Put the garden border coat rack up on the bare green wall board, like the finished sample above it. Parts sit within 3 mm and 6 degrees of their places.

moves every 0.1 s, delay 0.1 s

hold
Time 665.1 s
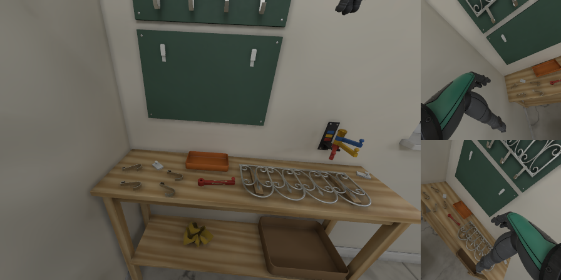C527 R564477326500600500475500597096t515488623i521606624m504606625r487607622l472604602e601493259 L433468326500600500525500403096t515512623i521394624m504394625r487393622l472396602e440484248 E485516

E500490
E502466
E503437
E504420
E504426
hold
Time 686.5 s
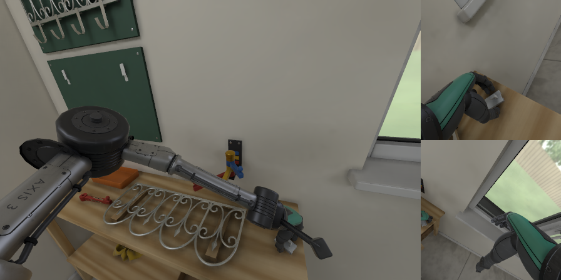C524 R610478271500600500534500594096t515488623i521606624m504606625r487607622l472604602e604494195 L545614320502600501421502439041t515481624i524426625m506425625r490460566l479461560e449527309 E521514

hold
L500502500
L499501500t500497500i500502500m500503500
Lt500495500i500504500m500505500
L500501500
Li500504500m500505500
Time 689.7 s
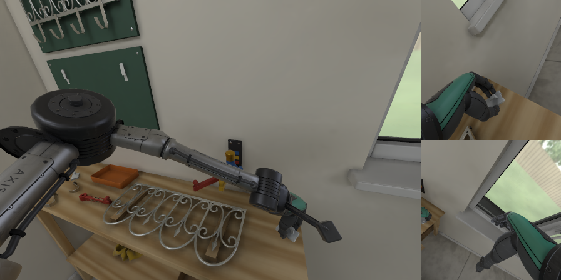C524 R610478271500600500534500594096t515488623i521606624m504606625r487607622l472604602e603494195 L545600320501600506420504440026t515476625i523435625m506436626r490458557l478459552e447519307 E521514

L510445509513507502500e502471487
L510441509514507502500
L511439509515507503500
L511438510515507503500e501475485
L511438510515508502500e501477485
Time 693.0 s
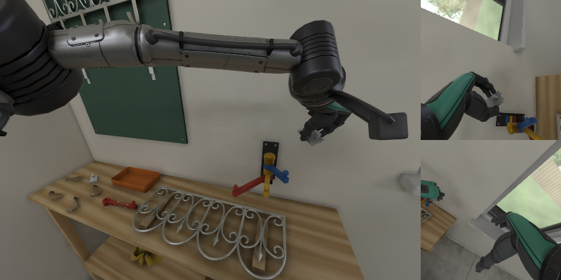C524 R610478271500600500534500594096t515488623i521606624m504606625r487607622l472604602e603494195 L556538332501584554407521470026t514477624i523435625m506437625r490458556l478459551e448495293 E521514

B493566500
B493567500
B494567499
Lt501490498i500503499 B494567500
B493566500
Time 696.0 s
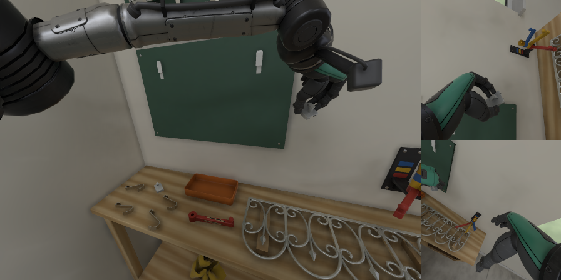C524 R610478271500600500534500594096t515488623i521606624m504606625r487607622l472604602e604494195 L553521339504581559405521477026t515477624i524435625m506437625r490458556l478459551e445494292 E521514

L479453535515512503500e486507505
L479459536518513503500e486509506
L480463535521514503500
L482470531523514503500
L484476527523512502500
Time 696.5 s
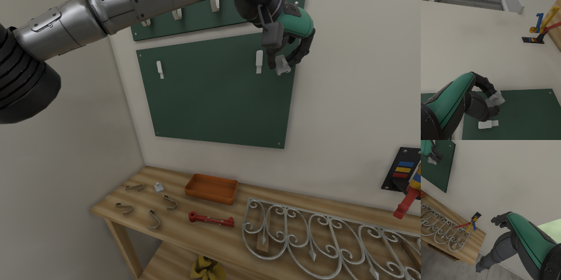C524 R610478271500600500534500594096t515488623i521606624m504606625r487607622l472604602e604494195 L543498357515562577402519504026t515477624i524435625m506437625r490458556l478459551e438498295 E521514

L487482522524511502500
L489485519525510501500
L490488515525509501500e485513505
L491490512523508500500e485513504
L493492509520507500500e488513504
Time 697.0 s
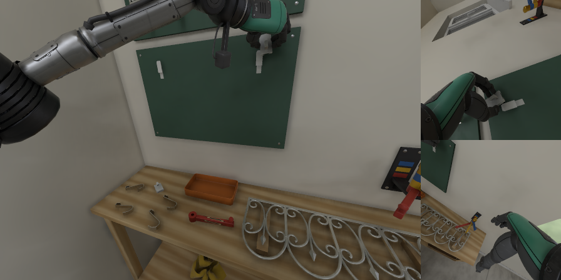C524 R610478271500600500534500594096t515488623i521606624m504606625r487607622l472604602e604494195 L537487369530526592405509528026t515477624i524435625m506437625r490458556l478459551e430505298 E521514

L495494507516505500500t502490498
L497496504512503500500
L498497502508502499500
L498498501
hold
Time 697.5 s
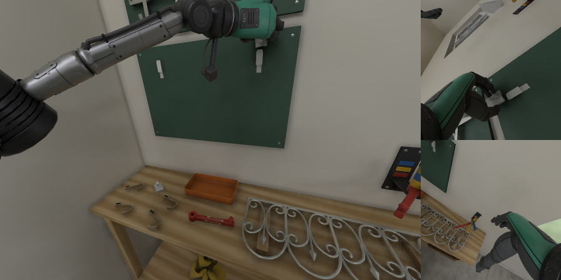C524 R610478271500600500534500594096t515488623i521606624m504606625r487607622l472604602e603494195 L534483373537501593407500537026t516477625i524435625m506437625r490458556l478459551e426510300 E521514

L500500500500500500500t499491498
hold
hold
hold
L500500502502500502500
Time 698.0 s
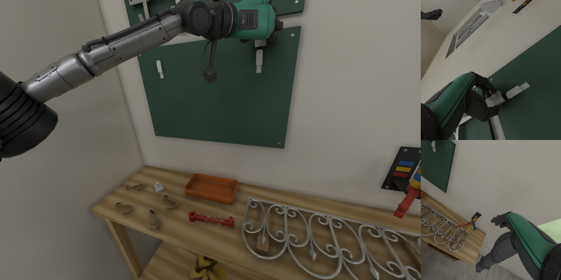C524 R610478271500600500534500594096t515488623i521606624m504606625r487607622l472604602e603494195 L534483373537500593407500537026t515477624i524435625m506437625r490458556l478459551e426511300 E521514

L501501504503501504500
L502501505503501504500
L502501505503500503500
L502501505502500502500
L501501505
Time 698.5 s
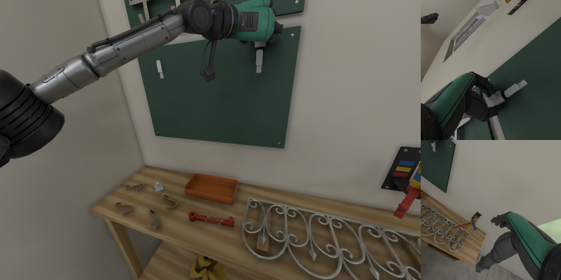C524 R610478271500600500534500594096t515488623i521606624m504606625r487607622l472604602e603494195 L535483375538498592408494538026t515477624i524435625m506437625r490458556l478459551e428511301 E521514

L501502503
L500503501
L500505501
L500506501
L500507501
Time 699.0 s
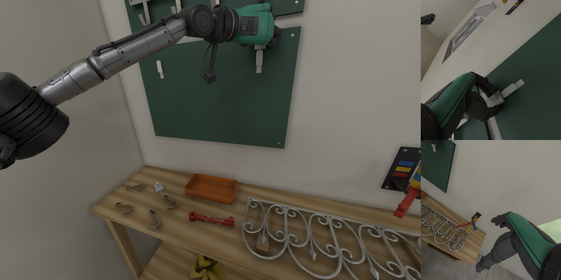C524 R610478271500600500534500594096t515488623i521606624m504606625r487607622l472604602e604494195 L535485376538498592408493538026t514477624i524435625m506437625r490458556l478459551e428512302 E521514

L500506501
L500504501
hold
hold
hold
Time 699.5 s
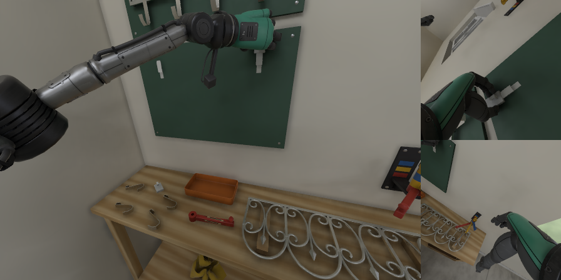C524 R610478271500600500534500594096t515488623i521606624m504606625r487607622l472604602e604494195 L535487376538498592408493538026t514477624i524435625m506436625r490458556l478459551e427513302 E521514

L500505501
L500509500t502491498
L500513500e496499499
L500514500
L500514500
L500514500
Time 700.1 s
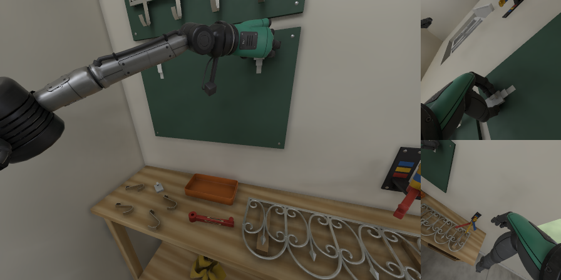C524 R610478271500600500534500594096t515488623i521606624m504606625r487607622l472604602e604494195 L535492376538498592408493538026t515477624i524435625m506437625r490458556l478459551e426514302 E521514

L500511500
L500508501
L500504501
hold
hold
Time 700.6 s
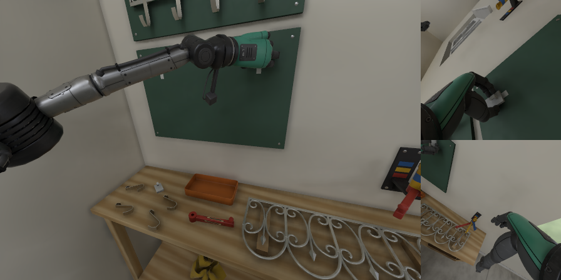C524 R610478271500600500534500594096t515488623i521606624m504606625r487607622l472604602e604494195 L535497376538498592408493538026t515477624i524435625m506437625r490458556l478459551e425515302 E521514

Lt501493499m500504499
Lt500498500i500501500m500501500
Lt500501500i500499500m500499500
Lt500501500i500498500m500499500
Lt500502500i500498500m500498500
Lt501503500i500497500m500498500
Lt501507500i500493500m500493499r500501501l500501501
Lt501509500i500492500m500490499r500503503l500501504
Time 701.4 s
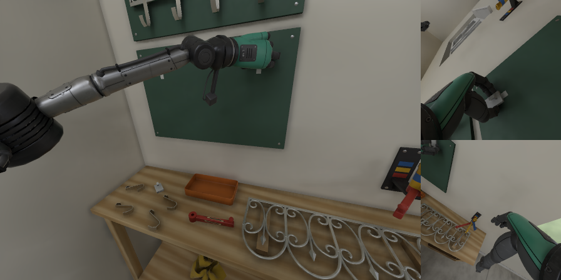C524 R610478271500600500534500594096t515488623i521606624m504606625r487607622l472604602e604494195 L535497376538498592408493538030t514478624i524433625m506434626r490458556l478459551e424515302 E521514

Lt501509500m500491500r500501506l500501503
Lt501507500i500497500r500501505l501502504
Ll501502503
L500500500i500499500r500500502l501501503
Lt501502501r500500502
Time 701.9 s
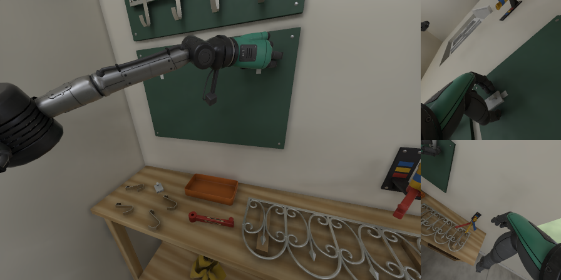C524 R610478271500600500534500594096t515488623i521606624m504606625r487607622l472604602e604494195 L535497376538498592408493538048t515487624i524425625m506424625r490460562l479461556e424515302 E521514

Lr500500502l500500502
Lt500500501r500500502
Lr500500502
Lt500499500l500499501
Lt500499500
Lt500498500
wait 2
L498500492t499498499
L494500483
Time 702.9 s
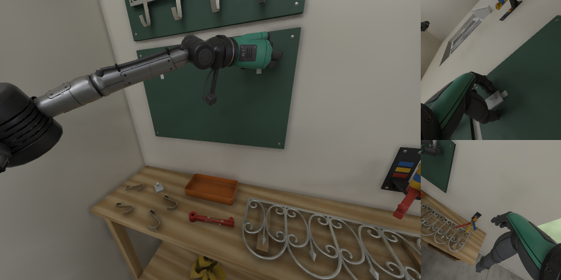C524 R610478271500600500534500594096t515488623i521606624m504606625r487607622l472604602e604494195 L535497376538498592408493538048t516487625i524424625m506424625r490460566l479461560e424515302 E521514

L491500477498499501500t499498500
L488501475495497501500t500497500i500502500m500502500
L481509475488495502500i500501500
L472518479482492502500t501493499i499503500m500504499r500500498l500500498e478498488
L463530487479490502500t500499500i499500500m500501500r499500500l501500500e474503487
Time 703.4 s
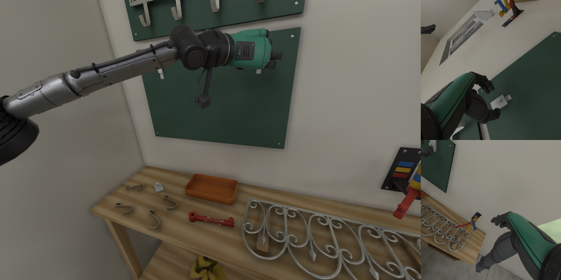C524 R610478271500600500534500594096t515488623i521606624m504606625r487607622l472604602e604494195 L529499366534505594406495535043t515483624i524425625m506425625r490460566l479461560e416514298 E521514

L457538494479490501500t500495500i500502500m500502500r500500499l500500499e471510487
L455544501479490501500t500501500i501499500m500499500r500500501l500500501e472517489
L455546505480490500500t500501500m500499500e474519489
L457546509481491500500i500499500e477518489
L458545512482491499500e479516488
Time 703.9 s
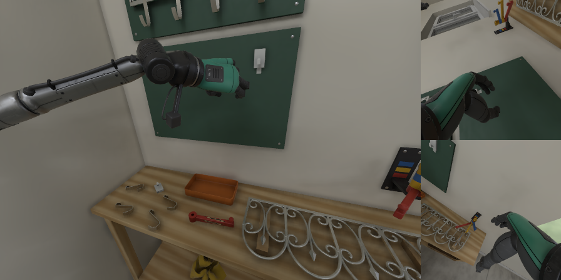C524 R610478271500600500534500594096t515488623i521606624m504606625r487607622l472604602e604494195 L508520363518540590402503518039t515480624i524426625m506426625r490460566l478461559e402520292 E521514

L458546514482491499500
L458546515482490498500
L458546516481490498500
L458547517481490498500
L458546517481490498500
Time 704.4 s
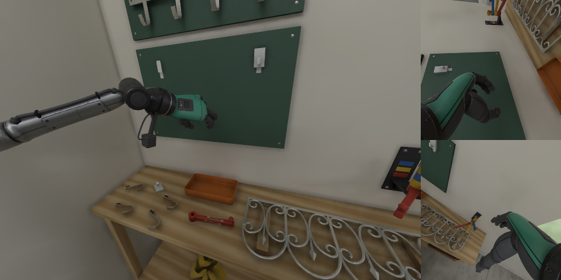C524 R610478271500600500534500594096t515488623i521606624m504606625r487607622l472604602e604494195 L485545369506566575400509500040t515481624i524425625m506426625r490460566l478461560e393529287 E521514

L458546518481489497500
L459546518481489497500
L458546518480489497500e499505502
L458546517479488496500
L457545517479487496500
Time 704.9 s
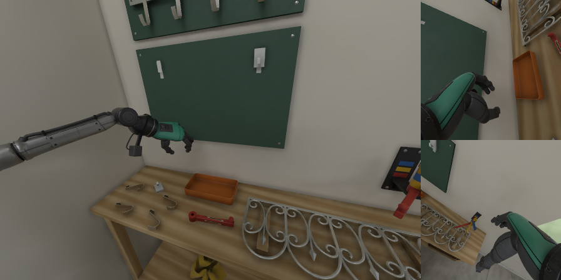C524 R610478271500600500534500594096t515488623i521606624m504606625r487607622l472604602e604494195 L464570377499588548403511478040t515481624i524425625m506426625r490460566l478461560e390535285 E521514

L456546515478487496500
L456544513479488496500
L461539509481489496500
L468531506485491497500
L477521503490494498500
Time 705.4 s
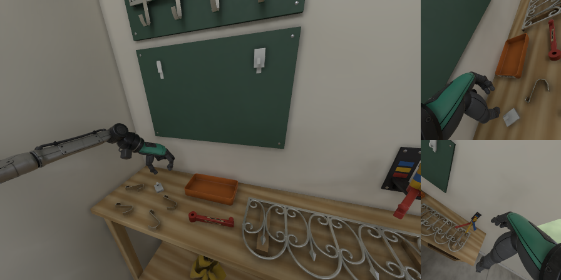C524 R610478271500600500534500594096t515488623i521606624m504606625r487607622l472604602e604494195 L442593383500599512411505455040t515481624i524425625m506426625r490460566l478461560e395539290 E521514

L485513502494496499500
L492506501497498500500
hold
L500500500
Le501496501
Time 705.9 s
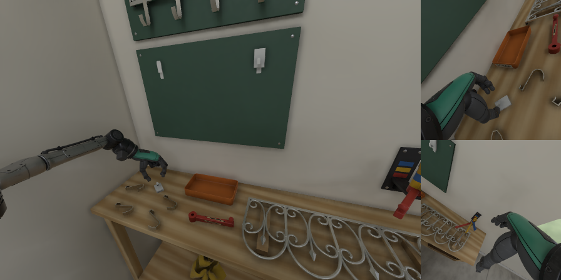C524 R610478271500600500534500594096t515488623i521606624m504606625r487607622l472604602e604494195 L435600384502600501414502449040t515481624i524425625m506426625r490460566l478461560e397541293 E521514

hold
hold
hold
hold
L500509500
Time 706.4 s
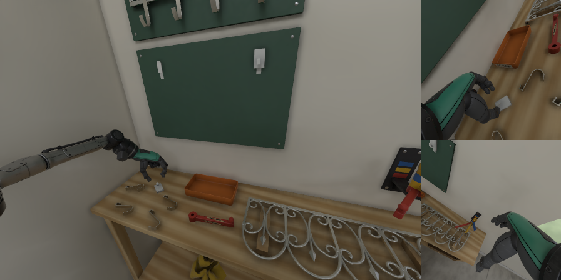C524 R610478271500600500534500594096t515488623i521606624m504606625r487607622l472604602e604494195 L435600384501600501414502449040t515481624i524425625m506426625r490460566l478461560e398540293 E521514

L500518501
L500524501
L500524501
L500521500
L500517500
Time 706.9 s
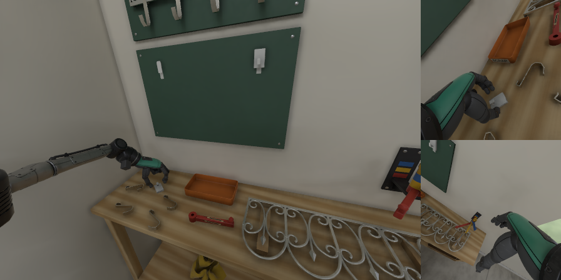C524 R610478271500600500534500594096t515488623i521606624m504606625r487607622l472604602e604494195 L435610384501600501414502449040t515481624i524425625m506426625r490460566l478461560e399543294 E521514

L500512500
L500509500
L500505500
hold
hold
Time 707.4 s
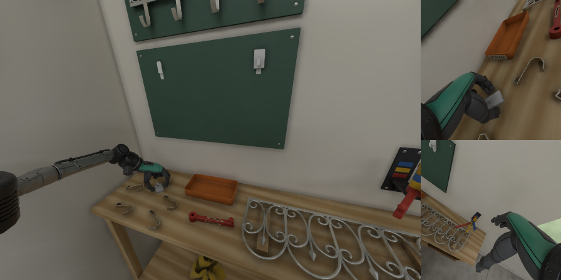C524 R610478271500600500534500594096t515488623i521606624m504606625r487607622l472604602e604494195 L435614385501600501414502449041t515481624i524425625m506426625r490460566l478461560e400546295 E521514

hold
L499502499t500500501
L499501499t500498500i500502500m500502500
Lt500495500i500504500m500505500
L500501500i500504500
Li500504500m500505500
Lt500496500i500504500m500505500
Lt500496500i500504500m500505500
